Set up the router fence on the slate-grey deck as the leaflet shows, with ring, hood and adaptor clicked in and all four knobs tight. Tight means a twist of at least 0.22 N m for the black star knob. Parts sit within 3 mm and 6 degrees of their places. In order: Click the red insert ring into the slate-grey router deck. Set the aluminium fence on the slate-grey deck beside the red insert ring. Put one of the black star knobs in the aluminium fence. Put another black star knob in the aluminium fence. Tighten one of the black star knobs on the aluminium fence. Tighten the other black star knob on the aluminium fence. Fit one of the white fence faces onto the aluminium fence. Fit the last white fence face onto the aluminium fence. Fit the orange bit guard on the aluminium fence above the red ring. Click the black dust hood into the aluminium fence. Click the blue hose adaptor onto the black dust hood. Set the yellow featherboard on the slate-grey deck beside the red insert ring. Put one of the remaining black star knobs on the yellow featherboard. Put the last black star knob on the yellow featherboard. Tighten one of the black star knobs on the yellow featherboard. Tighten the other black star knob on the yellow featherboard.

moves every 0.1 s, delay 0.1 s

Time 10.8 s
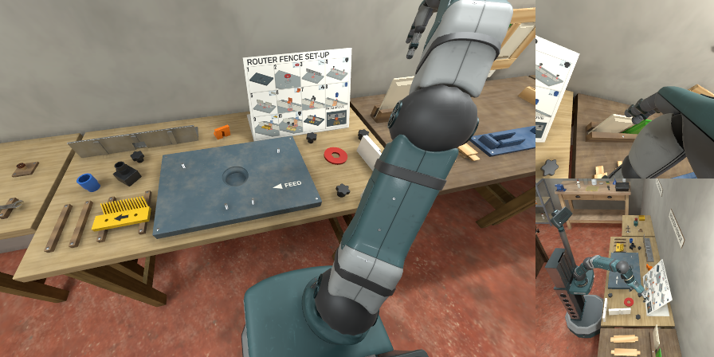C551 R600556412500600500541500591096t515488623i521606624m504606625e560547313

hold
R500499500
R500496500e500496500
R500492500e500492500
R500488500e500487499
R500485500e500484499
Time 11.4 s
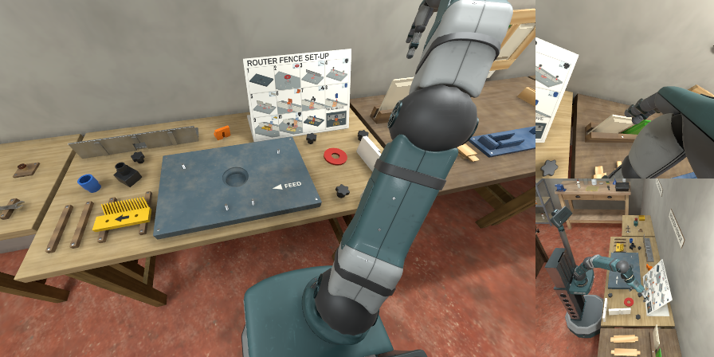C551 R600556412500600500541500591096t515488623i521606624m504606625e560547313

R500482500e500481499
R500478500e500480501
R500475500e501480503
R500474500e502481504
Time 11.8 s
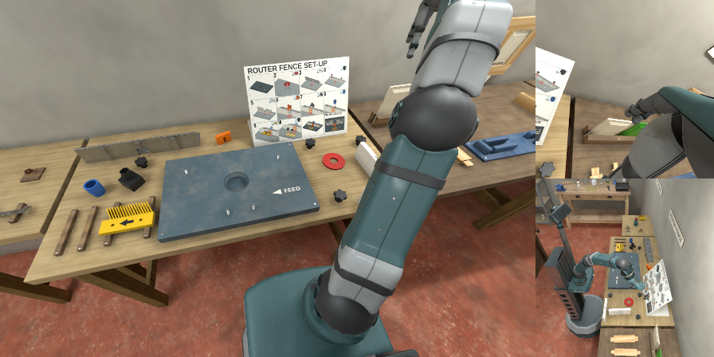C551 R600556412500600500541500591096t515488623i521606624m504606625e560547313

R500475500e501481503
R500478500e500479501
R500479500e500478500
R500479500e500478500
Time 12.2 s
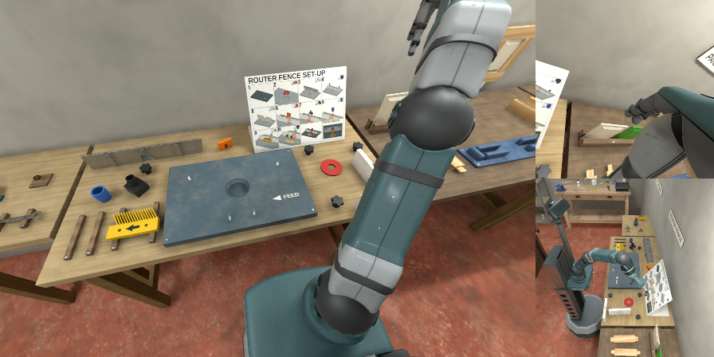C551 R600554412500600500541500591096t515488623i521606624m504606625e561548314

R500478500e500479500
R500478500e500479501
R500479500e500478500
R500478500e500479500
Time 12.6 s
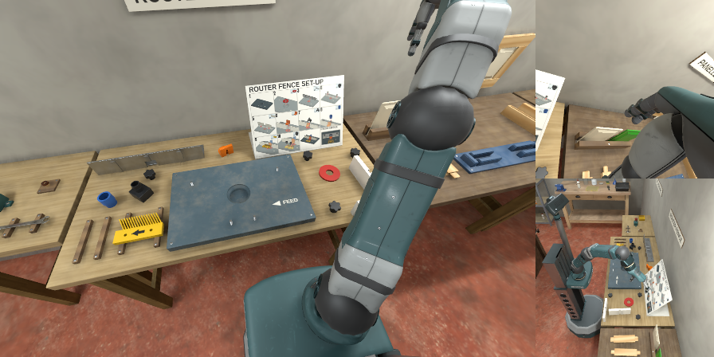C551 R600554412500600500541500591096t515488623i521606624m504606625e561548314

R500478500e500479500
R500479500e500478500
R500478500e500478500
R500478500e500478500
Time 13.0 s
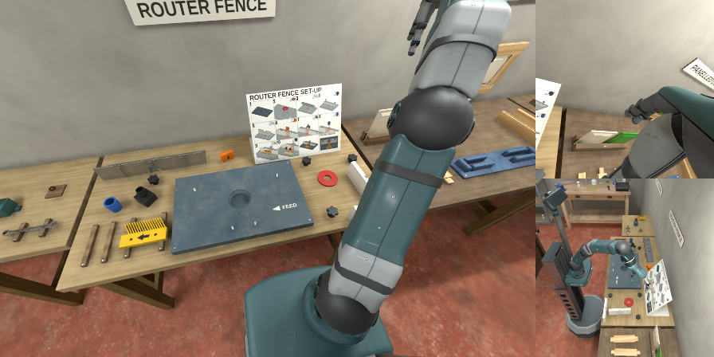C551 R600554412500600500541500591096t515488623i521606624m504606625e561548314

R500479500e500478499
R500480500e499478499
R500478500e500479501
R500478500e500479500
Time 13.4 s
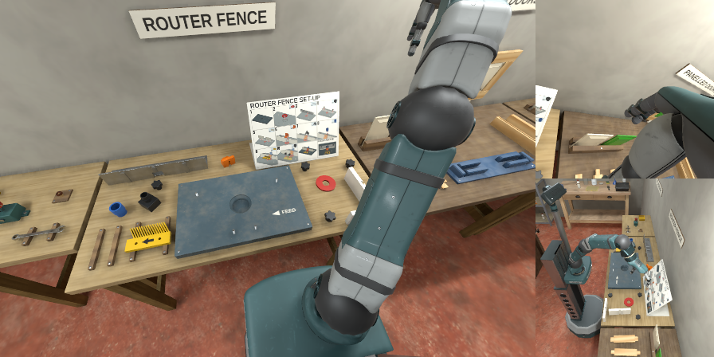C551 R600554412500600500541500591096t515488623i521606624m504606625e561548314

R500479500e500478499
R500479500e500478500
R500479500e500478500
R500479500e500478500
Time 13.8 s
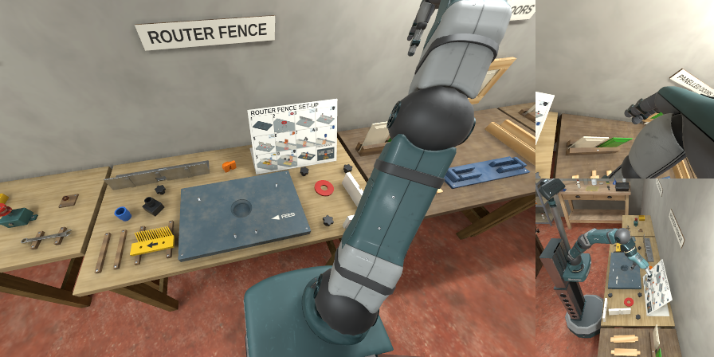C551 R600554412500600500541500591096t515488623i521606624m504606625e561548314

R500478500e500479500
R500478500e500479501
R500479500e500478500
R500479500e499478499
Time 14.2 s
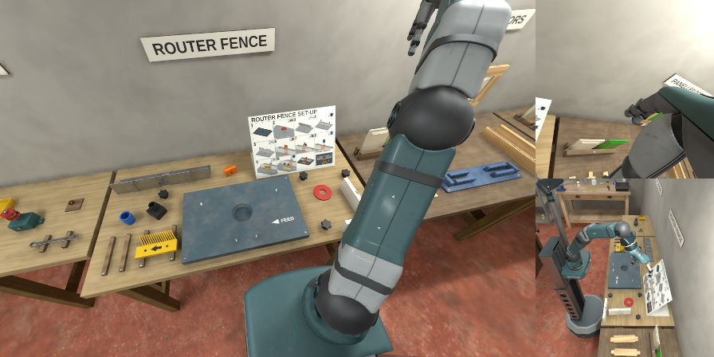C551 R600554412500600500541500591096t515488623i521606624m504606625e561548315

R500478500e500478500
R500477500e500478500
R500478500e500478500
R500479500e500478499
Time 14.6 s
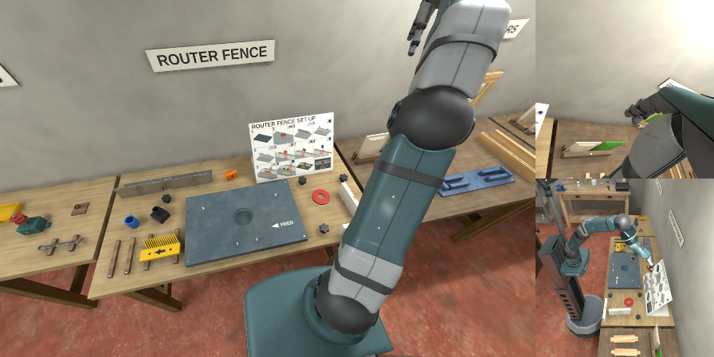C551 R600554412500600500541500591096t515488623i521606624m504606625e561548314

R500479500e500478500
R500479500e499477499
R500482500e498475496
R500486500e498476495
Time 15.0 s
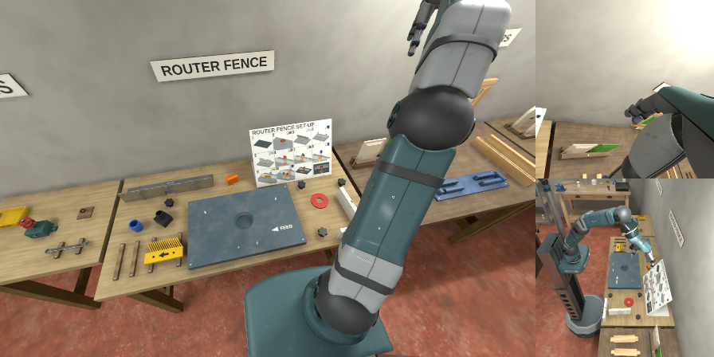C551 R600555412500600500541500591096t515488623i521606624m504606625e561548314

R500490500e498484497
R500494500e499493499
hold
hold
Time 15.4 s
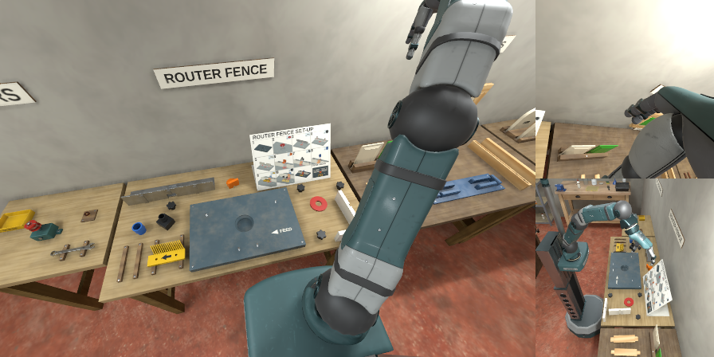C551 R600556412500600500541500591096t515488623i521606624m504606625e560547313

R497512498
R494527496500499500500
R490542493
R488550492500499500500
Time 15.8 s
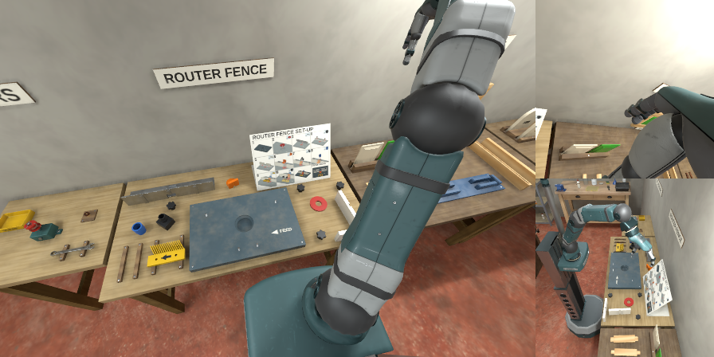C551 R599562411500600500540500592096t515488623i521606624m504606625e558543308

R488554493500498500500
R489555493
R489556493500499500500
R488556492500499500500
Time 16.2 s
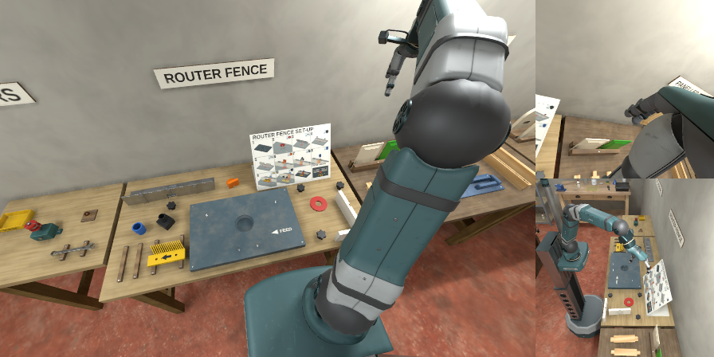C551 R594583408500600500538500592096t515488623i521606624m504606625e553538299

R488555492500498500500
R488555493
R488555493500498500500
R488555493
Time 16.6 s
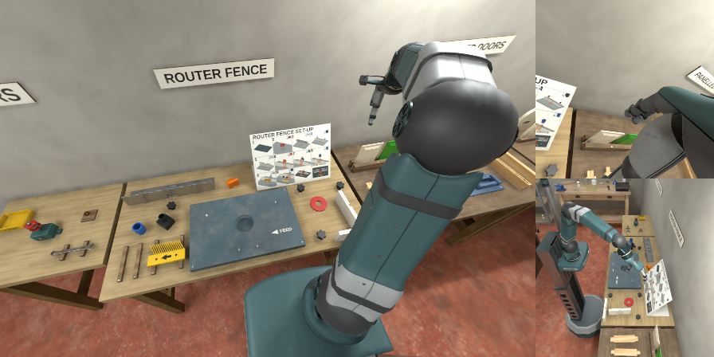C551 R590607405500600500536500593096t515488623i521606624m504606625e551537296

R488554493500498500500
R488554493
R488555493500498500500
R488555493500498500500
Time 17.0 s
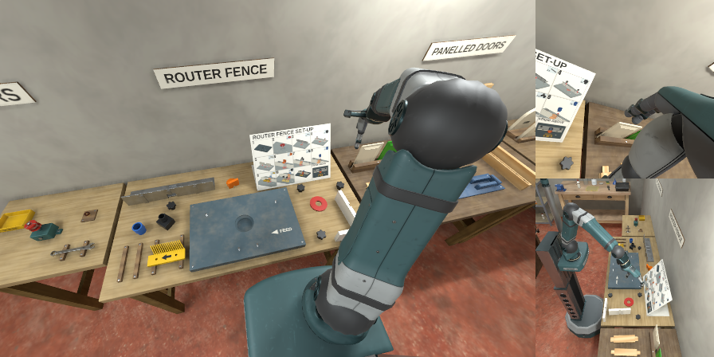C551 R585630402500600500534500594096t515488623i521606624m504606625e552538299

R488555492
R488555492500498500500
R488555493500498500500
R488555493500498500500
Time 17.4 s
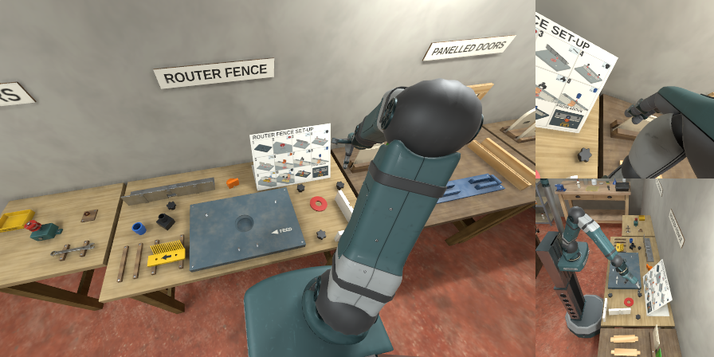C551 R580653399500600500531500595096t515488623i521606624m504606625e553542308

R488555493500498500500
R488555492500498500500
R488555493500498500500
R488555493500498500500
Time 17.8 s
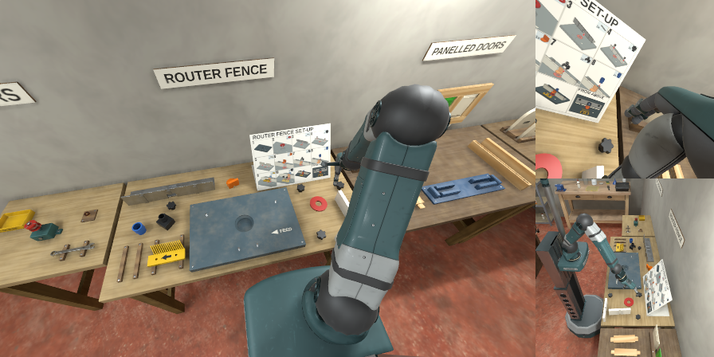C551 R575676396500600500528500596096t515488623i521606624m504606625e556550320

R488555493500498500500
R488555492500498500500
R488555493500498500500
R489553494
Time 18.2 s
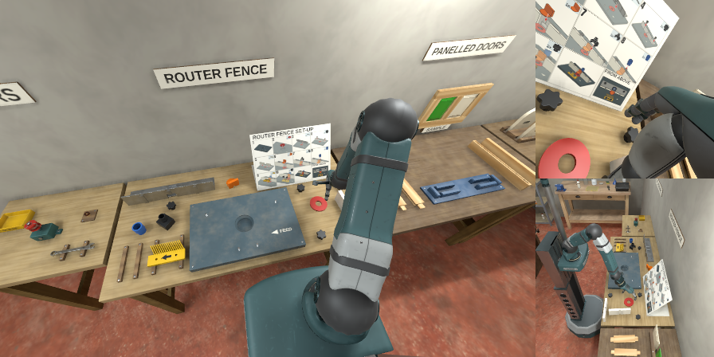C551 R570699393500600500526500597096t515488623i521606624m504606625e558564333

R493543496501499500500
R497532497
R499517499
hold
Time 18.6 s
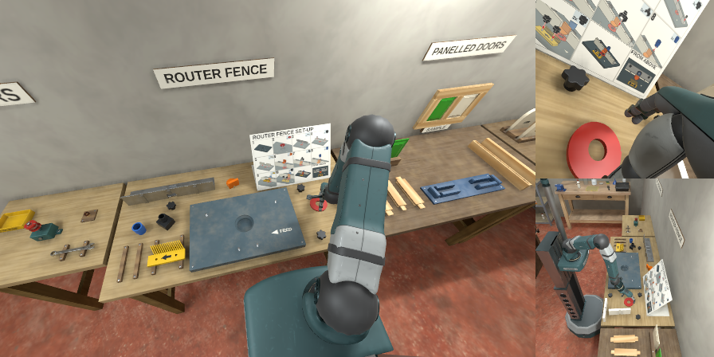C551 R567718391500600500524500597096t515488623i521606624m504606625e559579342

hold
hold
hold
R499503505
R498508509500499500500
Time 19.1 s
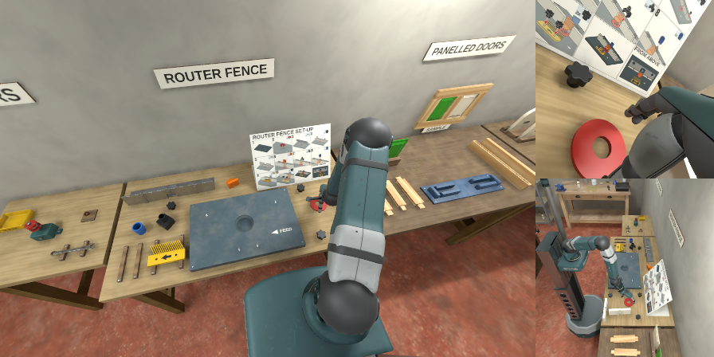C551 R567719391500600500524500597096t515488623i521606624m504606625e559581343

R498514508
R499517504
R500517501
R500515500500500500500
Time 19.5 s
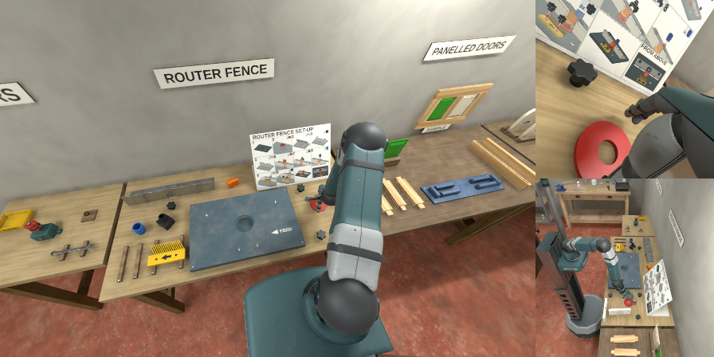C551 R567724393500600500523500597096t515488623i521606624m504606625e559586345

R500510500
hold
hold
hold
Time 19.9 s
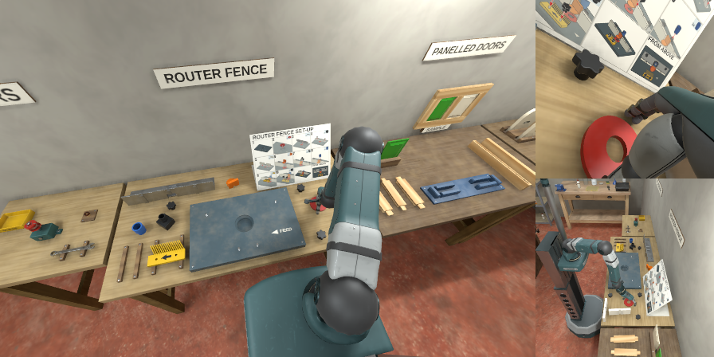C551 R567728394500600500523500597096t515488623i521606624m504606625e559590347

Rt500511501i500489501m500488500
hold
Rt500513501i500487500m500488500
Rt500502500i500499500m500499500
Rt500506501i500498501m500499500
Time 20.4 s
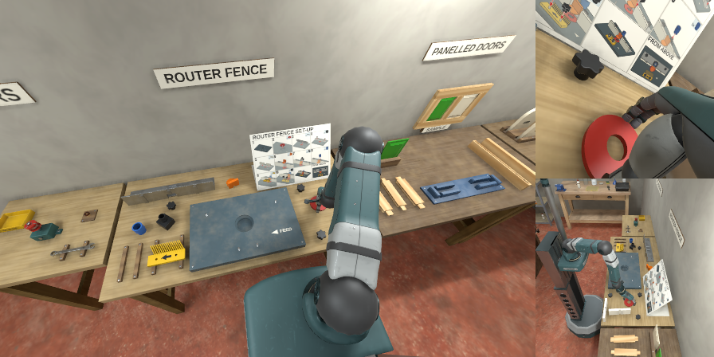C551 R567728394500600500523500597081t515498624i521594625m504596625e559590347

Rt500512501i500495501m500497500
Rt500514501i500492501m500496500
Rm500495500
Ri499492500m500494500
hold
R500496500t501513500
R500490500
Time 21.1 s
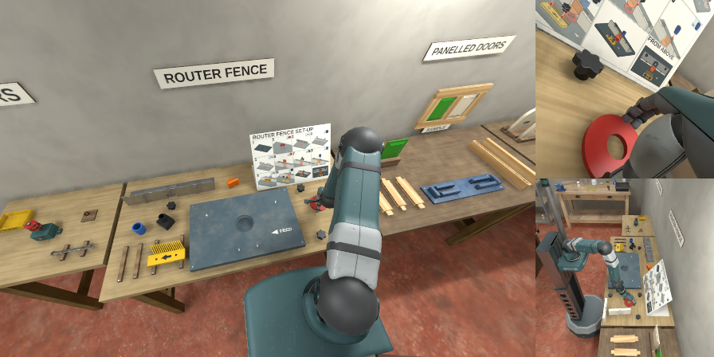C551 R567728394500600500523500597078t515501625i521593626m504595625e559590347

R499480501
R498470504500499500500
R493465512500498500500
R487467523500496500500
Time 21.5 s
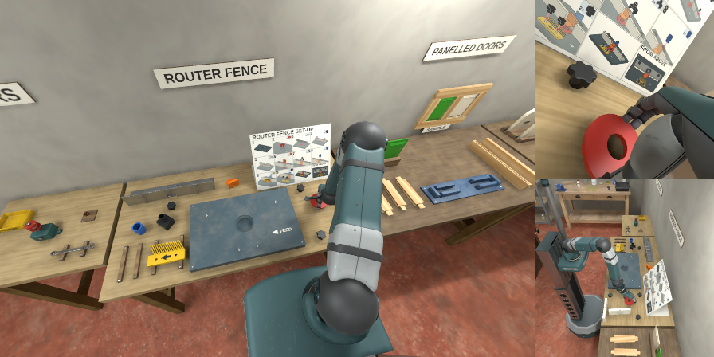C551 R566721394500600500523500597078t515501624i521593625m504595625e558583344

R482473532500495500500
R480477536500495500500
R482481532500495500500
R486486524500496500500
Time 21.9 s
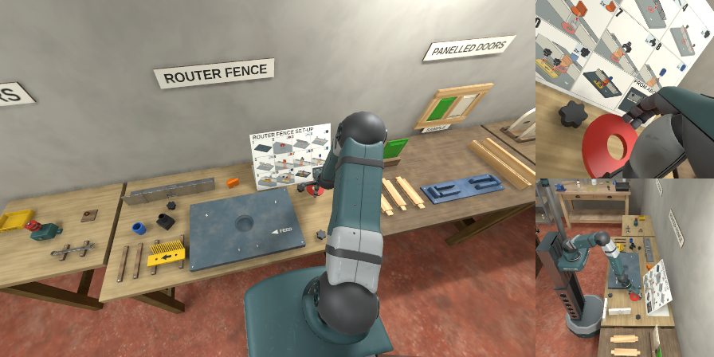C551 R560709406500600500516500599078t515501624i521593625m504595625e553576342

R491491515
R495496507
hold
hold
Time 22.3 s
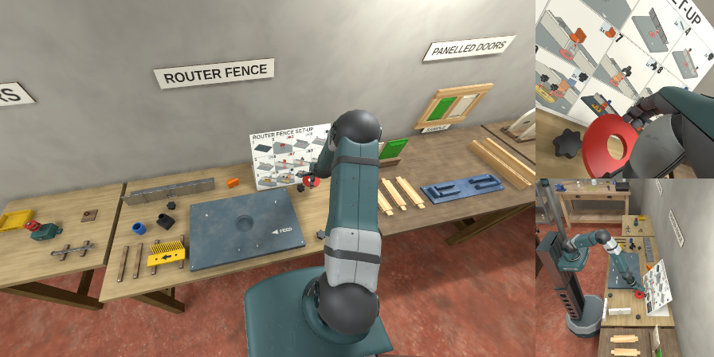C551 R556705413500600500513500599078t515501624i521593625m504595625e550575342

Rt499513501i500492501m501495500
B497500503
B490500513
B479499527
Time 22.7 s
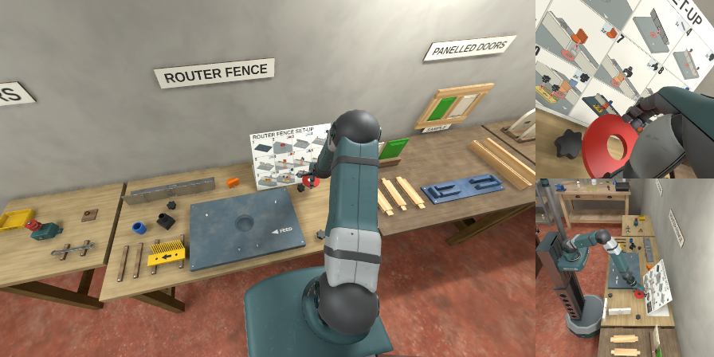C551 R556705413500600500513500599078t514501625i521593626m504595625e550575342

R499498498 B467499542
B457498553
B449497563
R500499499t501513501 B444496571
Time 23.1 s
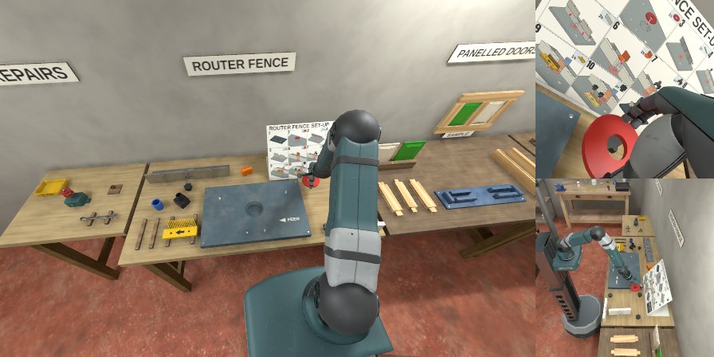C551 R555705413500600500513500599078t514501625i521593626m504595625e552575344

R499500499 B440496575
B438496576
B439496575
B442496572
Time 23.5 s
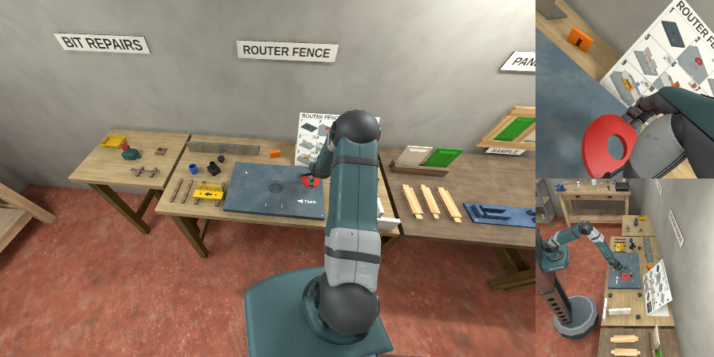C551 R555705413500600500513500599078t515501625i521593626m504595625e552575345

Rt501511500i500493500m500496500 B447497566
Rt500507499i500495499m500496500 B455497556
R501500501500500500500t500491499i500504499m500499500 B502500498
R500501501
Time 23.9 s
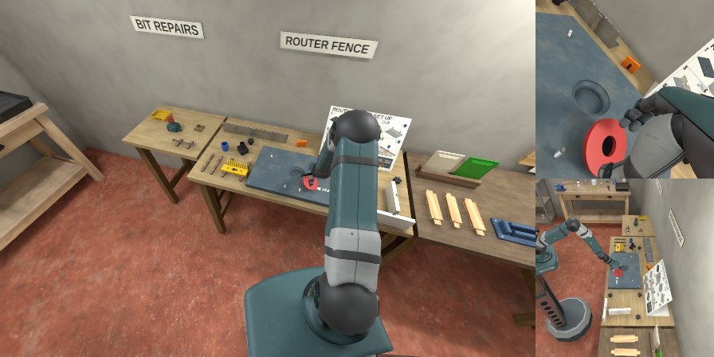C551 R555704413500600501513499599055t515516625i521582626m504589625e551575345

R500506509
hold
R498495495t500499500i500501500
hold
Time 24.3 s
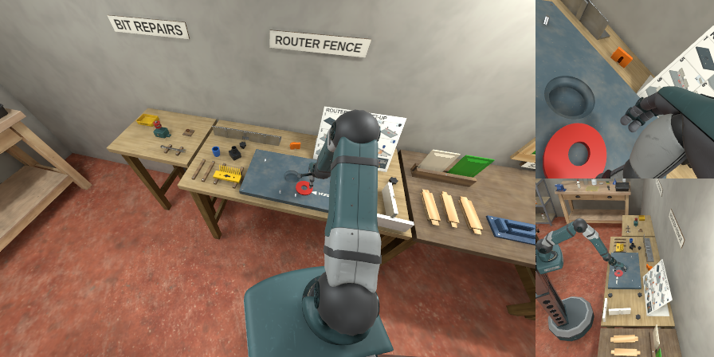C552 R555707409500600499513501599070t515505625i521589625m504589625e551576334

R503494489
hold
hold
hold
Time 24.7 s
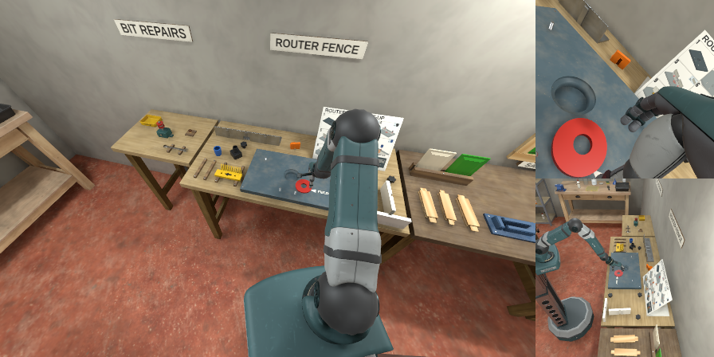C551 R555705413500600500513500599070t515504625i521589625m504589625e549575341

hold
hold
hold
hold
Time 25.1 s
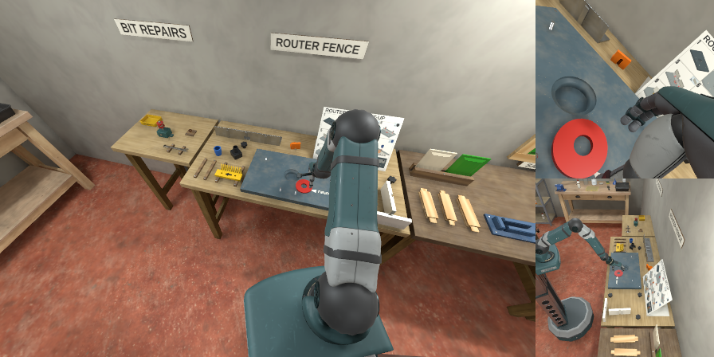C551 R555705413500600501513499599070t515504625i521589625m504589625e550575342

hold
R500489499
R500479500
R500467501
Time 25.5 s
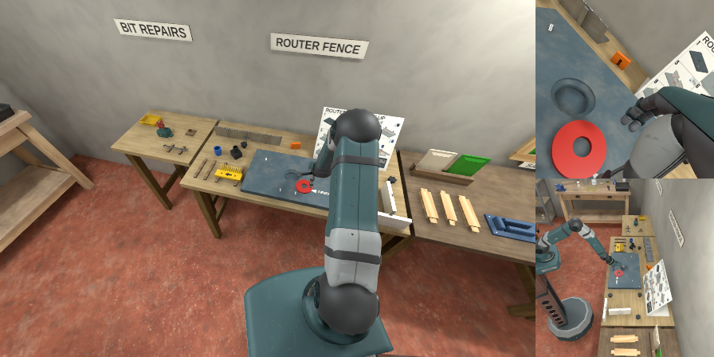C551 R555702413500600500513500599070t515504625i521589625m504589625e550574341

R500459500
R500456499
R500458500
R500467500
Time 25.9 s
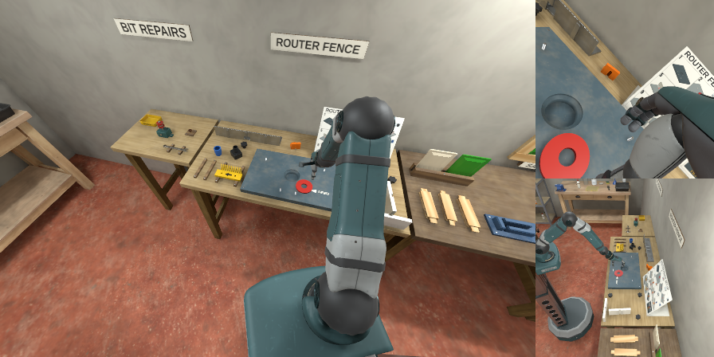C551 R555686413500600501513499599070t515504625i521589625m504589625e549563334

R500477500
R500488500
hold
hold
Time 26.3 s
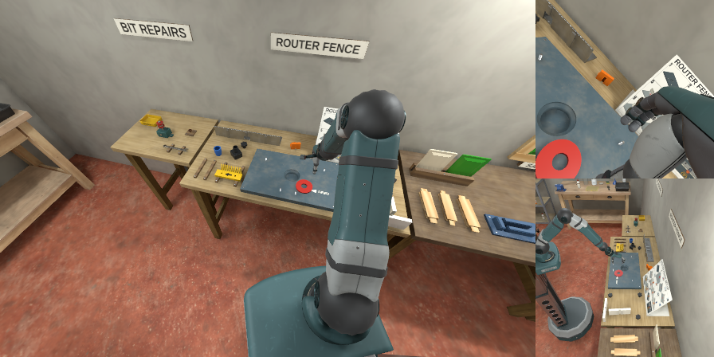C551 R555677413500600501513499599070t515504625i521589625m504589625e548557328

hold
R497513501t500488500i500512500m500512500
R495527503500499500500t500483498i500514499m500517500
R492541505t500486498i500511499
R490549506500498500500i500507499
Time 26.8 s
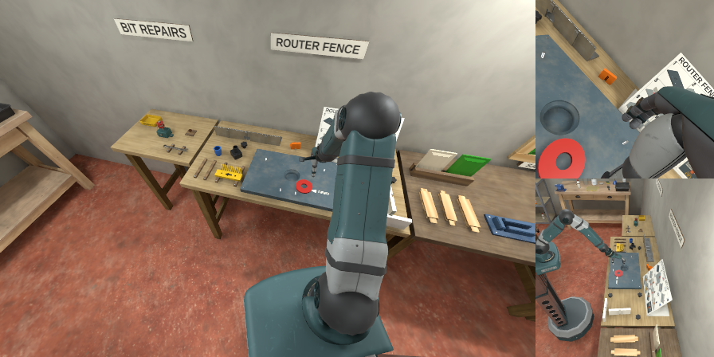C551 R554683413500600500512500599090t515494625i521599625m504599626e548560332

R490553505500498500500
R491551504
R493542503501499500500
R496531501
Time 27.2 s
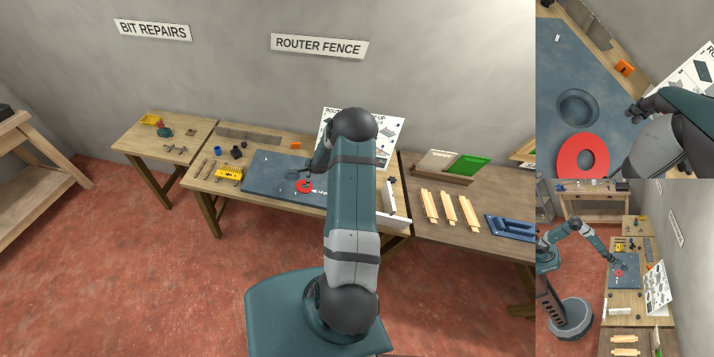C551 R550704415500600500510500600096t515488623i521606624m504606625e547575342

R499516500
R500505499500500500500
hold
hold
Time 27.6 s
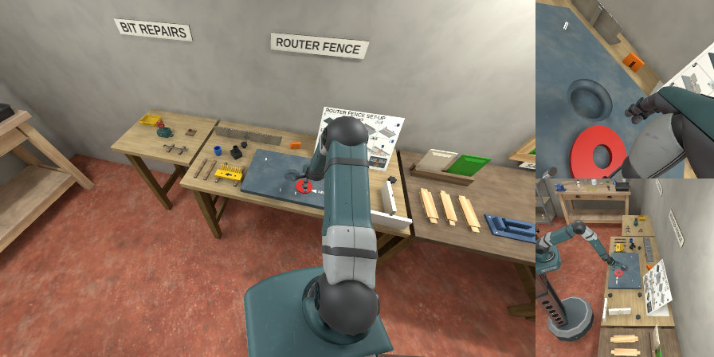C551 R549712416500600500509500600096t515488623i521606624m504606625e547582346

hold
hold
hold
R501500501
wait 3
R500509499
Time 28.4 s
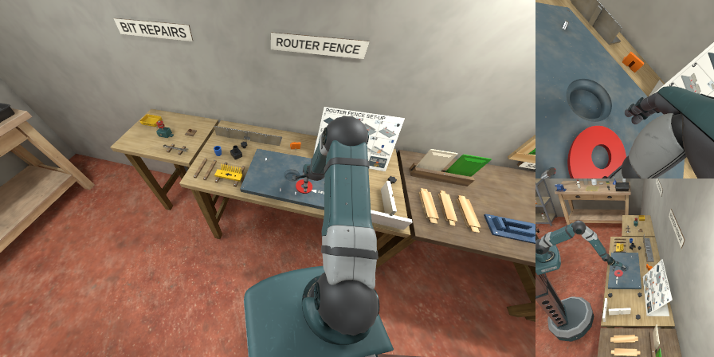C551 R549712416500600500509500600096t515488623i521606624m504606625e547581346

R500518498
R500522499
R500519500
R500512499
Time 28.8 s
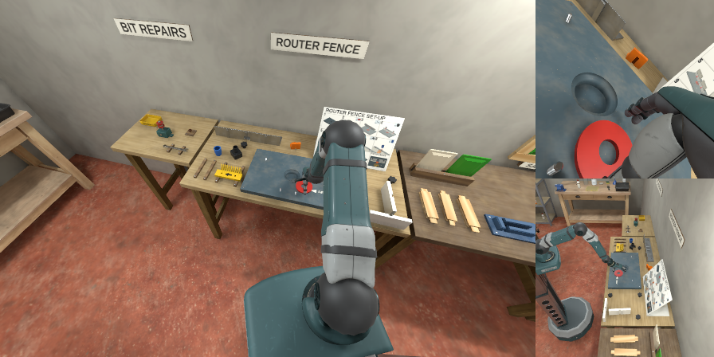C551 R549718415500600500509500600096t515488623i521606624m504606625e547586347

hold
R500500500
R500500500
Rt500505501i500492501m500494500
Rt500512501i500484501m500488500
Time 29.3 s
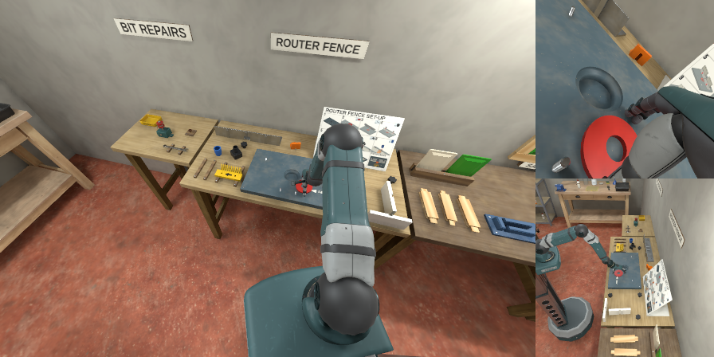C551 R549721415500600500509500600096t515488623i521606624m504606625e547589349

Rt500515501i500485501m500488500
Rt500511500i500495500m500489500
Rt499500500i500499500m500495500
Rt500504500i500496500m499500500
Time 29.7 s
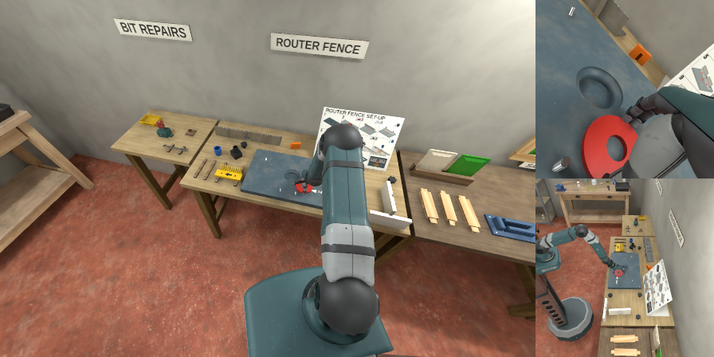C551 R549721415500600500509500600079t515499624i521592625m504593625e547589349

Rt500510501i500493500m500499500
Rt501516501i500491501m500498500
Rt501516501i500490501m500496500
Rt501516501i499489501m500495500
R500499500
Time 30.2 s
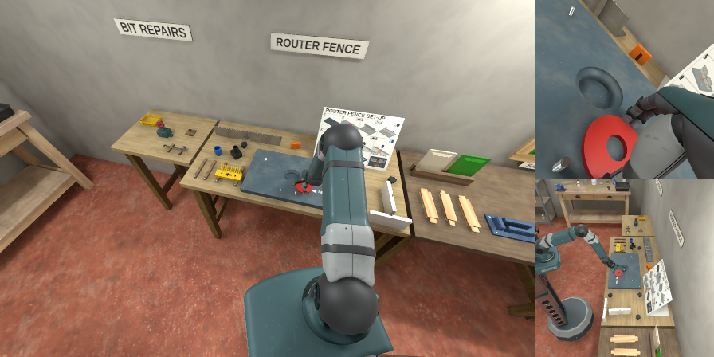C551 R549721415500600500509500600077t515501624i521592625m504593625e547589349

R500493500
R499485501i500489500
R496475506500499500500
R491470512500498500500
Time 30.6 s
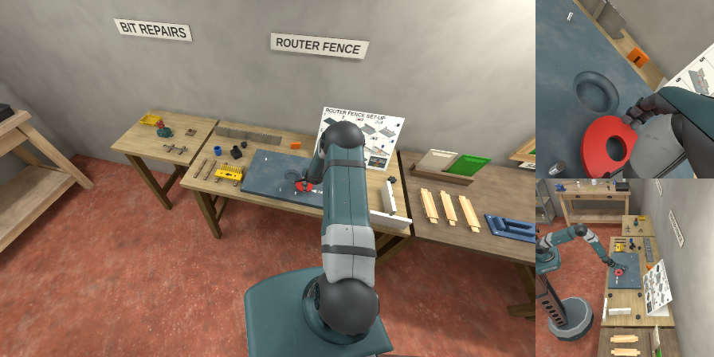C551 R549717416500600500509500600076t515501625i521591625m504593625e547586348

R482479524500496500500
R474493535500495500500
R471505540500494500500
R472511537500495500500
